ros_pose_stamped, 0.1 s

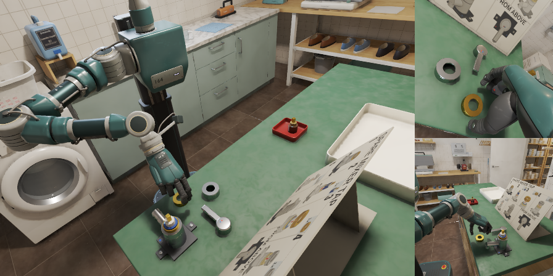R 480 -168 52, -1 0 -100, 100 5 -1, 68, tips 15 4 125, 24 88 126, 6 88 126, -10 41 66, -21 39 60. Camera 955 -288 602, -70 36 -62, 54 84 -12
pose: {position: {x: 0.4801, y: -0.1676, z: 0.0518}, orientation: {x: -0.690, y: -0.724, z: 0.003, w: 0.006}}
gripper: {position: 0.0684}
thumb: {thumb_x: 0.0151, thumb_y: 0.0045, thumb_z: 0.1246}
index: {index_x: 0.0239, index_y: 0.0881, index_z: 0.1256}
middle: {middle_x: 0.0059, middle_y: 0.0877, middle_z: 0.1255}
ring: {ring_x: -0.0098, ring_y: 0.0407, ring_z: 0.0663}
little: {little_x: -0.0211, little_y: 0.0390, little_z: 0.0596}

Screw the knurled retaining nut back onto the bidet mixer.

pose: {position: {x: 0.4797, y: -0.1685, z: 0.0283}, orientation: {x: -0.690, y: -0.724, z: 0.004, w: 0.006}}
gripper: {position: 0.0627}
thumb: {thumb_x: 0.0151, thumb_y: 0.0085, thumb_z: 0.1246}
index: {index_x: 0.0239, index_y: 0.0841, index_z: 0.1256}
middle: {middle_x: 0.0059, middle_y: 0.0847, middle_z: 0.1255}
ring: {ring_x: -0.0099, ring_y: 0.0407, ring_z: 0.0658}
little: {little_x: -0.0208, little_y: 0.0389, little_z: 0.0596}
